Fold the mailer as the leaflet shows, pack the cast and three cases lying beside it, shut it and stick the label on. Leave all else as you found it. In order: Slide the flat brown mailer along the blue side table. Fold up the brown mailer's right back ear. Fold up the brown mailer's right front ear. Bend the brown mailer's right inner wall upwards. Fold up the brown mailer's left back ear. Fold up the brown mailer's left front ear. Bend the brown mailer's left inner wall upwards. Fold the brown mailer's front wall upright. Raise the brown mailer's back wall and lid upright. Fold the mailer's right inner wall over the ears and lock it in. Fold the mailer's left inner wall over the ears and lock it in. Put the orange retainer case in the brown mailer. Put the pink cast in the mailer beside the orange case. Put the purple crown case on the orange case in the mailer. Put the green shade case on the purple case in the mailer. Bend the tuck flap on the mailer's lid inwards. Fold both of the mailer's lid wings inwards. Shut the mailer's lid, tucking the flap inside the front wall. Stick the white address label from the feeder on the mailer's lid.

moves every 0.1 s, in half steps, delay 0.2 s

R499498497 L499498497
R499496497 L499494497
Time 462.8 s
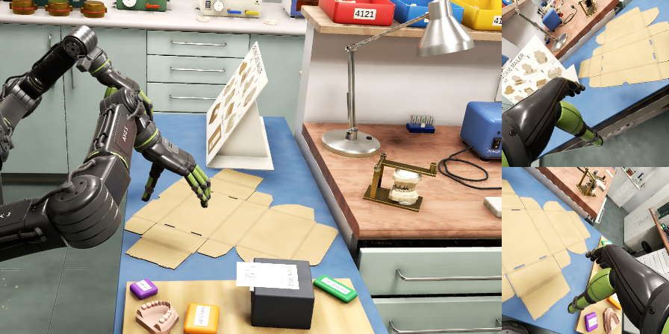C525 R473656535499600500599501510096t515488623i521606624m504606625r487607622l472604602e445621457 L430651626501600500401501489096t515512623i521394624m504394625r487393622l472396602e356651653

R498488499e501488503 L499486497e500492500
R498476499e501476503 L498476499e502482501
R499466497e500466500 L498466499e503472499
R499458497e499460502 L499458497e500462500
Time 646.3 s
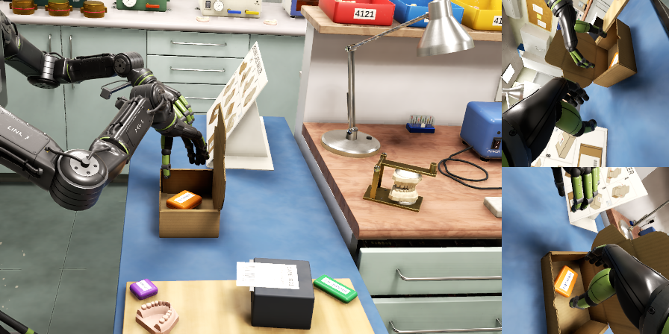C525 R470666593511599493555500583086t515496624i521597625m504597625r488598622l473597606e431633505 L463661642552585503450527582042t515482624i521425625m504425625r487424621l472422609e361643692

R490488391500504500500
R490488391500504500500
R490488394
R491488399500502500500
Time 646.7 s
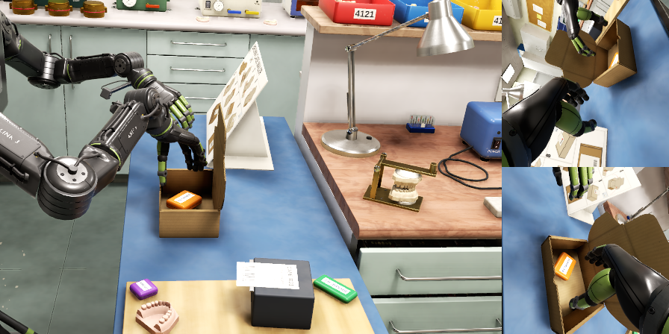C525 R468665576511599492557500582088t515495624i521598625m504598625r488599622l473597606e425631486 L463661642552585503450527582042t515482624i521425625m504425625r487424621l472422609e361644692

R491488397500504500500l499502499
R491488397
R492488395499504502500
R494490396499504502500e442462429
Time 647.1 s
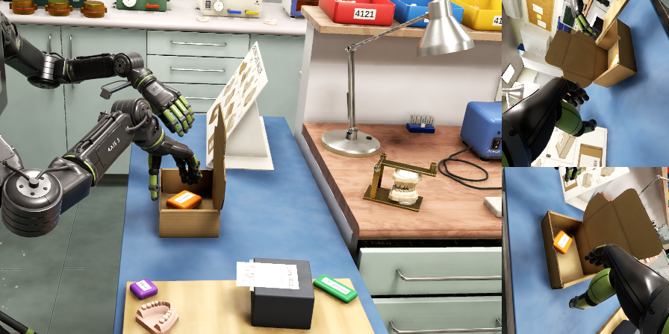C525 R467662554512599492559499580088t515495624i521598625m504598625r488599622l473597606e415627468 L463661642552585503450527582042t515482624i521425625m504425625r487424621l472422609e361644692

R495492397500504500500
R497494398500504500500
R500496398500504500500
R504498396500504500500
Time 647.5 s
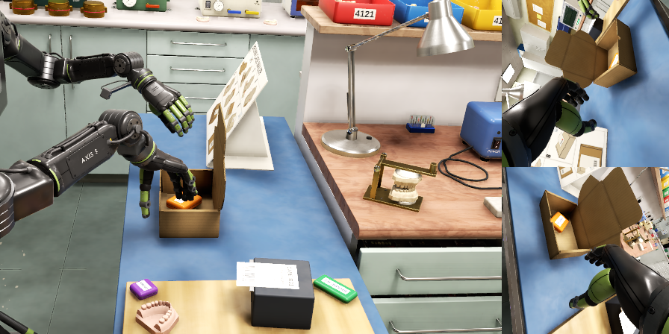C525 R466661529511599492562500579088t515495624i521598625m504598625r488599622l472597606e401619454 L463661642552585503450527582042t515482624i521425625m504425625r487424621l472422609e361644692

R507500398500506500500
R510502398500506500500
R510504398500504500500
R509504399500504500500
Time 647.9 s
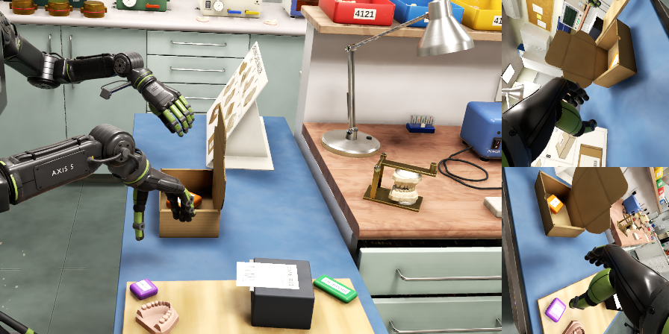C525 R468661507511599492565499576088t515495624i521598625m504598625r488599622l472597606e389611446 L463661641552585503450527582042t515482624i521425625m504425625r487424621l472422609e361644692

R509504399498506499500
R510512405
R508536425500504500500
R505556447
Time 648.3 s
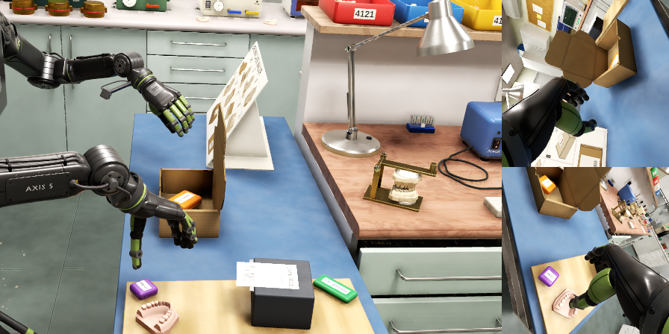C525 R470663485511599491567499574088t515495624i521598625m504598625r488599622l472597606e381606443 L463661641552585503450527582042t515482624i521425625m504425625r487424621l472422609e361644692

R501542474
R498514492
hold
hold
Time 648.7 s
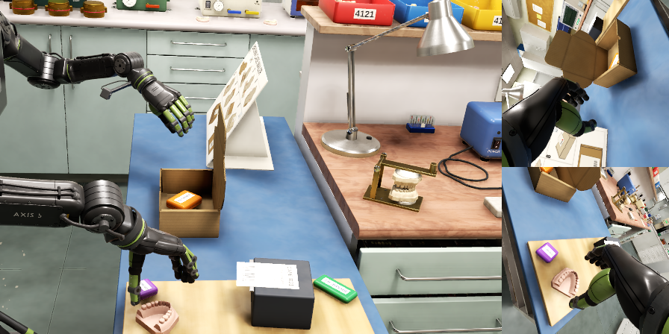C525 R471671478510599491568499573088t515495624i521598625m504598625r488599622l472597606e381607443 L463661641552585504450527582042t515482624i521425625m504425625r487424621l472422609e361644692

R498496503
hold
R499510502
R499536502
